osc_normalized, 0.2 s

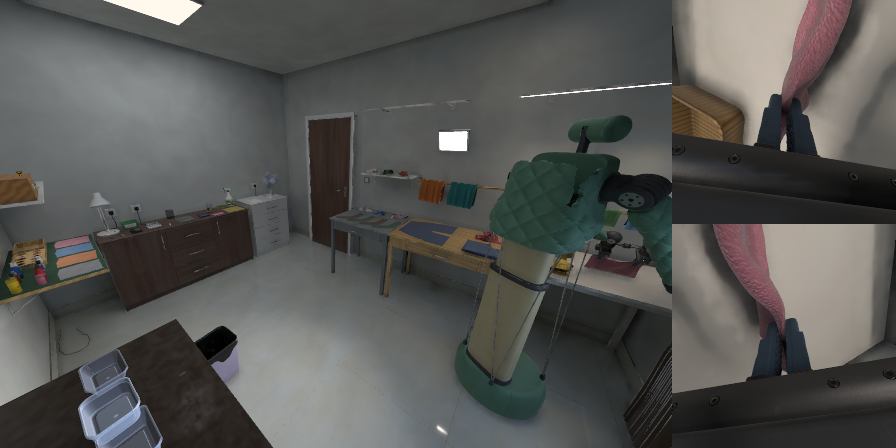R 873 -129 110, 38 27 -88, 76 45 47, 7. L 788 10 109, 42 21 -88, -76 -45 -47, 7. Base. Camera -1520 -713 887, 32 88 -34, 94 -34 0

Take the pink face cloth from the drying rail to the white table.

[-0.073, -0.048, -0.076, 0.036, -0.064, 0.000, 0.86, -0.070, -0.040, -0.074, 0.037, -0.067, 0.001, 0.90, 0.000, 0.000, 0.000]
